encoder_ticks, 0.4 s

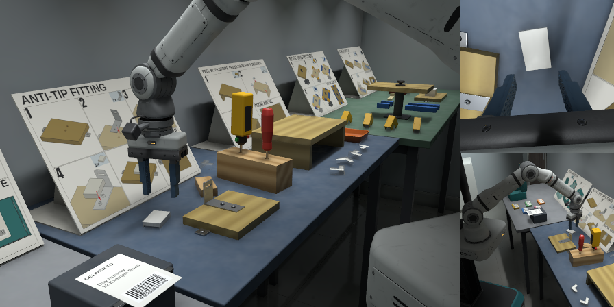R joints -35 54 76 0 50 -108, 596 374 862, 0 0 -100, 60 80 0, 52. Torso joints 525. Base. Camera -232 525 1179, 90 -33 -28, -35 -94 -1
1650,2668,2913,2045,2612,816,52,525,0,0,2048

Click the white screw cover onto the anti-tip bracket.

1649,2670,2915,2048,2605,804,52,525,0,0,2048
